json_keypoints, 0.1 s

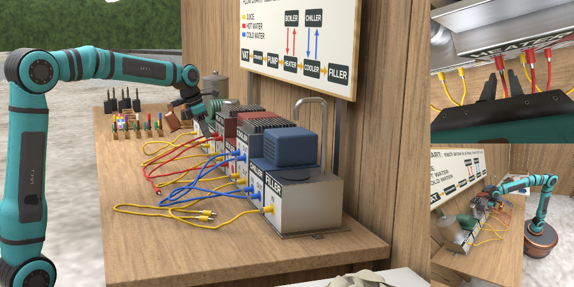R 705 256 135, 34 -3 -94, -7 -100 0, 25. Base. Camera 180 -1419 536, 31 92 -24, 95 -32 -1
{"arm": {"points": [664.6, 259.1, 247.8, 706.6, 278.6, 134.8, 703.4, 233.4, 135.0]}, "base": [0.0, 0.0, 0.000]}

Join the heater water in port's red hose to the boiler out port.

{"arm": {"points": [664.2, 259.2, 249.4, 705.9, 278.8, 136.3, 702.7, 233.6, 136.4]}, "base": [0.1, 0.0, 0.000]}
